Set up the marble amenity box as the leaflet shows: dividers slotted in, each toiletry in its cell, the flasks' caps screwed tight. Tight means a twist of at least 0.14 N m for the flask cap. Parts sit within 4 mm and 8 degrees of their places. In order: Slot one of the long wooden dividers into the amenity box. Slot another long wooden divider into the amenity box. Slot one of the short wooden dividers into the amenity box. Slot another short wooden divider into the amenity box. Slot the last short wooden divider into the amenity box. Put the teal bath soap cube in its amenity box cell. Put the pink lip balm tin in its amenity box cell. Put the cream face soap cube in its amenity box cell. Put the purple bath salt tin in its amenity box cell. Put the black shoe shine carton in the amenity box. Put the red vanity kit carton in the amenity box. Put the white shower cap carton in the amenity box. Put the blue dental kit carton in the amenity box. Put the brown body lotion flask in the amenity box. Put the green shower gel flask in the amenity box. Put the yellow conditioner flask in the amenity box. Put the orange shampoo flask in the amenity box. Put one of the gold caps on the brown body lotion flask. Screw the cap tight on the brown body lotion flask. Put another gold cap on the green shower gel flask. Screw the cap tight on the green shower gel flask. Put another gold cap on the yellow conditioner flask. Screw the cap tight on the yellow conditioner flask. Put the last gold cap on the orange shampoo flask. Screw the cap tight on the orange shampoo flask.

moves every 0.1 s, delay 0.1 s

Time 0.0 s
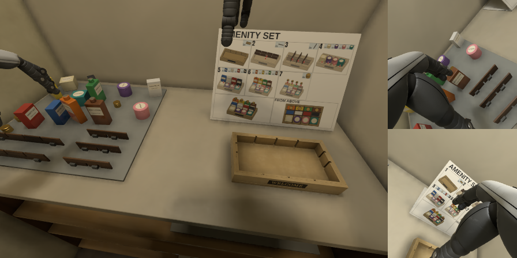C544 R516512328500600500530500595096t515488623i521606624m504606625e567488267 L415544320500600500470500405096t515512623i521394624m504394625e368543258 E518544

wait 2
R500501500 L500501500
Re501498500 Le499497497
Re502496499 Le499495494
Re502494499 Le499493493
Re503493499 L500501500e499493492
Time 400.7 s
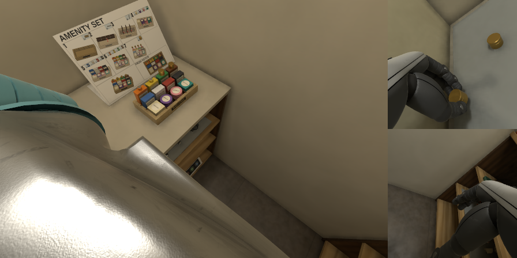C558 R579679203500600500593500537096t515488623i521606624m504606625e512584158 L314631229499600499596500472019t516470624i524437625m507436625e406564228 E540558

R500486500e504486494 L500484500e500481494
R500494499 Le500490496
hold
hold
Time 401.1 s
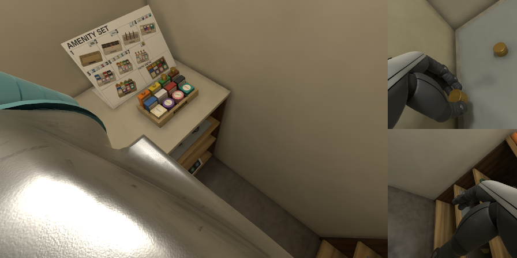C558 R579679204500600500593500537096t515488623i521606624m504606625e514585157 L315631229499600499596501472019t516470624i524437625m507436625e406564227 E540558

L500499500
hold
hold
L503499504
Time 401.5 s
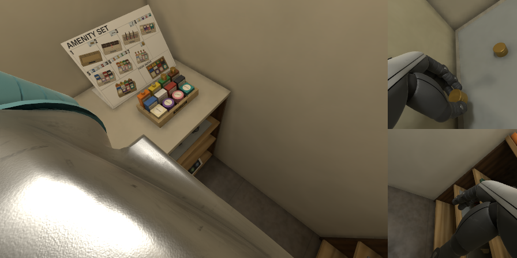C558 R579679204500600500593500537096t515488623i521606624m504606625e514585157 L315631229499600499596501472019t516470624i524437625m507436625e406564227 E540558

L506498510e509506495
L513497520e518514493
L521496533e525523494
L527495542e529530499
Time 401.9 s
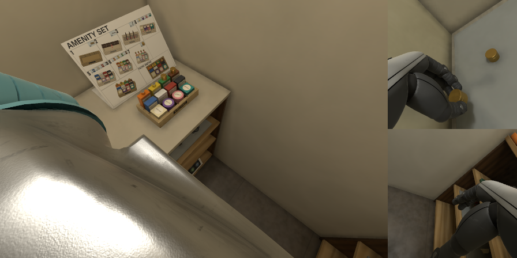C558 R579679204500600500593500537096t515488623i521606624m504606625e514585157 L320630238499600499596500472019t516470624i524437625m507436625e413569224 E540558

L529494546e529535508
L530494548e527537517
L530495549e525538525
L531495549e523538532
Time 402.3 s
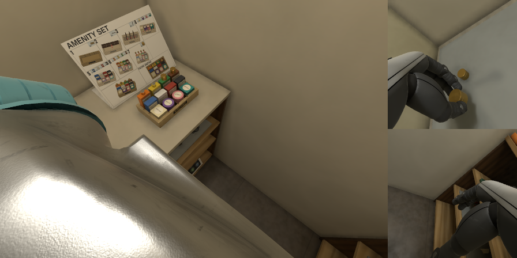C558 R579679204500600500593500537096t515488623i521606624m504606625e514585157 L333628257499600499596501472018t516470624i524437625m507436625e425584231 E540558

L531495549500499500500e522536539
L530494548e521534546
L530495549e521530552
L531495549500500500500e522526557
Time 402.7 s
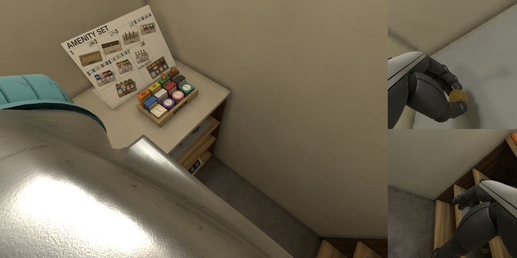C558 R579679204500600500593500537096t515488623i521606624m504606625e514585157 L345625277498600500596501473018t516470624i524437625m507436625e434598249 E540558

L531495549e522519552
L531495549e520512540
L530495549500500500500
L530495549
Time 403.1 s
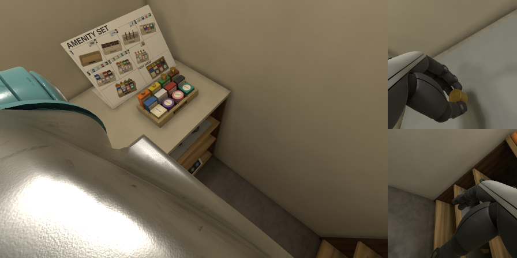C558 R579679204500600500593500537096t515488623i521606624m504606625e514585157 L358623298498600500596502474018t516470624i524437625m507436625e443604267 E540558

L531495549500499500500
L531494549
L531494549
L531495548
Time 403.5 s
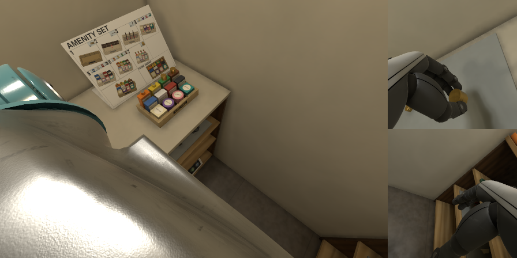C558 R579679204500600500593500537096t515488623i521606624m504606625e514585157 L371621318498600499597502475018t516470624i524437625m507436625e451605279 E540558

L531495548
L533495547e514497522
L534495546500499500500e514496521
L536495545e518495522
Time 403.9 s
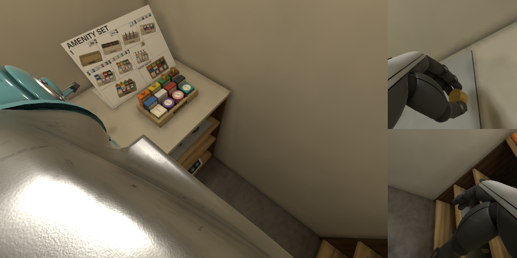C558 R579679204500600500593500537096t515488623i521606624m504606625e514585157 L384619338497600499597502475018t516470624i524437625m507436625e457604289 E540558

L538495544
L540494541
L542495539501500500500
L544495537
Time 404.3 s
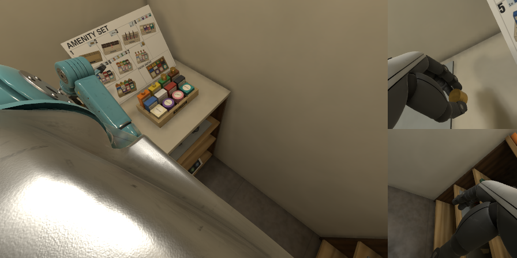C558 R579679204500600500593500537096t515488623i521606624m504606625e514585157 L401616355497600500597503476018t516470624i524437625m507436625e466601298 E540558

L546495535
L547494533500500500500e514492511
L548495531e509494509
L549495528500499500500e511493509
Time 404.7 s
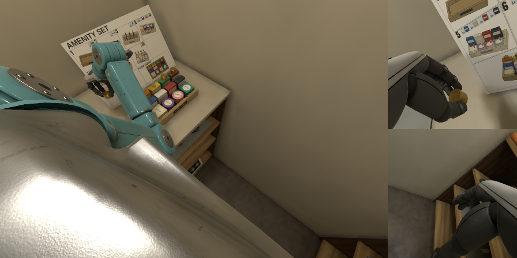C558 R579679204500600500593500537096t515488623i521606624m504606625e514585157 L420614369496600500597503476018t516470624i524437625m507436625e474597303 E540558

L551495527500499500500e510492511
L552495526e512490512
L551495525e517487514
L549496524e513487515
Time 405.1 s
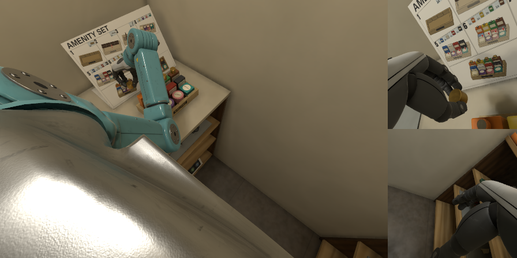C558 R579679204500600500593500537096t515488623i521606624m504606625e514585157 L441612381496600500597504477018t516470624i524437625m507436625e479593308 E540558

L545498522e508488515
L533502517e506491511
L520506510
L509507504
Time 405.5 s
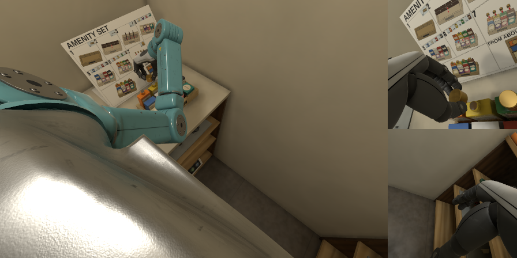C558 R579679204500600500593500537096t515488623i521606624m504606625e514585157 L456612388496600499597504477018t516470624i524437625m507436625e482589313 E540558

hold
hold
hold
Le495501501
L500500501e488504503
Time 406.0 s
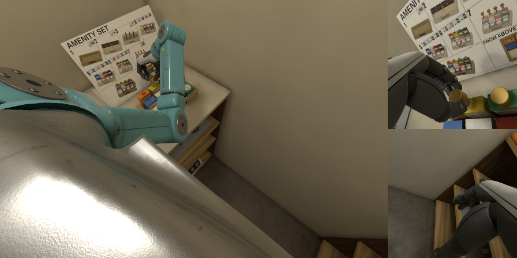C558 R579679204500600500593500537096t515488623i521606624m504606625e514585157 L456613388496600500597503477018t516470624i524437625m507436625e482589313 E540558

Le483505504
hold
hold
hold
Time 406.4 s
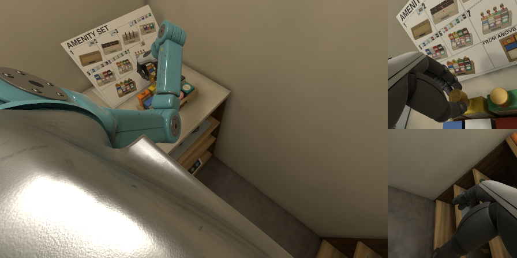C558 R579679204500600500593500537096t515488623i521606624m504606625e514585157 L456613388496600500597504477018t516470624i524437625m507436625e478591314 E540558

L500501499
L500502499
L500504499
L501505499501500501500
L501506499
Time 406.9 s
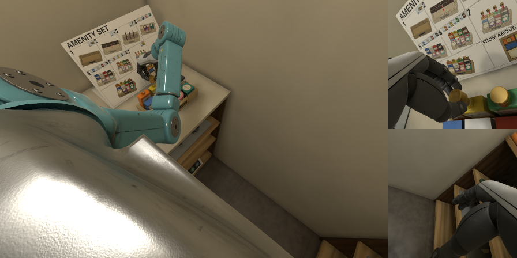C558 R579679204500600500593500537096t515488623i521606624m504606625e514585157 L456615388496600500597504477018t516470624i524437625m507436625e478591313 E540558

L501506499
L500506499501500500500
L500506499
L500505500
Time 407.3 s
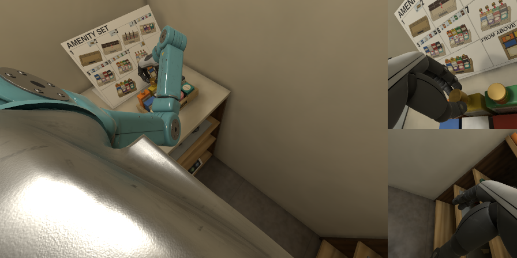C558 R579679204500600500593500537096t515488623i521606624m504606625e514585157 L457617388495600501597505477018t516470624i524437625m507436625e477592311 E540558

L500505500
L500504500
hold
hold
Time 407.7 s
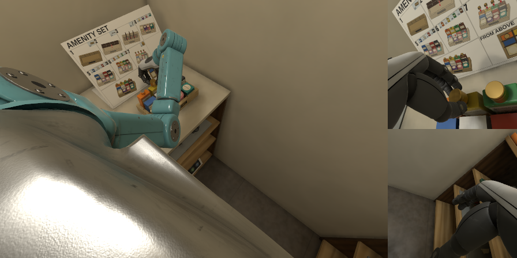C558 R579679204500600500593500537096t515488623i521606624m504606625e514585157 L457619388495600502597505477018t516470624i524437625m507437625e477592311 E540558

L500501500500511500500
L500501499500524500500
L500501499500538500500e471520476
L499501500500549500500e442521476
